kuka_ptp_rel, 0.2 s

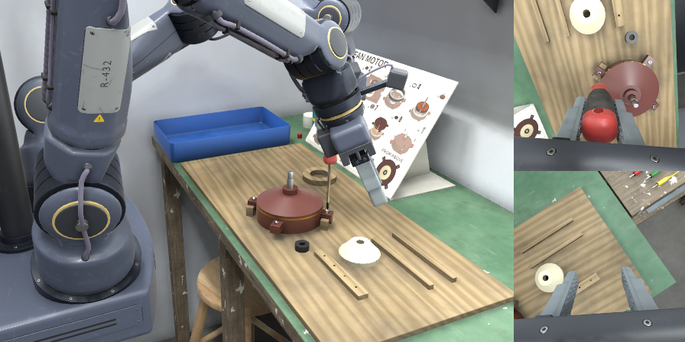R joints 8 9 10 113 130 -45 59, 465 -303 224, 38 -21 -90, -50 -87 -1, 52. L joints -11 65 53 56 120 -94 -55, 545 -57 213, 0 0 -100, -94 33 0, 33. Torso joints 512. Base. Camera 9 -875 568, 38 83 -41, 91 -42 0

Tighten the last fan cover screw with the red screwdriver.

L: PTP_REL {A1 -0.87, A2 -1.16, A3 -3.05, A4 0.41, A5 2.29, A6 1.56, A7 25.39}
L: GRIP(0.9)
